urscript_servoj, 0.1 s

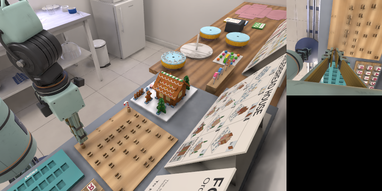R joints 61 26 138 0 16 -61, 275 -441 971, 0 0 -100, 0 -100 0, 6. Torso joints 160. Base. Camera 178 -880 1494, 52 53 -67, 67 -74 -6
servoj([1.0645, 0.4615, 2.4011, 0.0017, 0.2734, -1.0615])
rq_move(246)
set_torso([0.160])
set_base([0.000, 0.000, 0.0000])

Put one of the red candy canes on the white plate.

servoj([1.0644, 0.4557, 2.4000, 0.0013, 0.2800, -1.0612])
rq_move(245)
set_base([0.000, 0.000, 0.0002])
